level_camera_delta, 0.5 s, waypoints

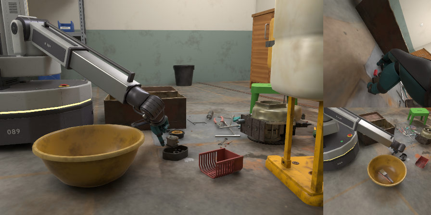R -9 342 1057, 29 93 24, -16 -21 97, 36, tips 15 10 122, 15 85 123, 6 36 86, -9 31 78, -18 33 70. Camera 375, 0 19 98, 100 2 0

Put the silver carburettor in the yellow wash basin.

R500495502485514504501t500500500i500500500m500500500r500500499l500500501
